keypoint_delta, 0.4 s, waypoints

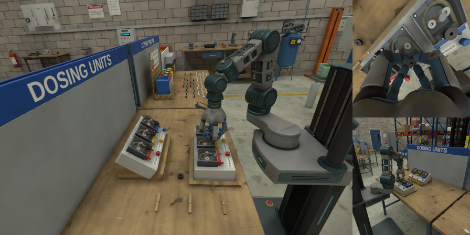R 150 483 707, 0 100 0, 100 0 0, 23, tips 0 -21 158, 21 0 158, 0 21 157, -21 0 157. Base. Camera 612, -2 46 89, 100 5 0

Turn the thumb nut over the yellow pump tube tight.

R501502500519500511479500489t500508496i488500494m500487494r511500495 B500500500
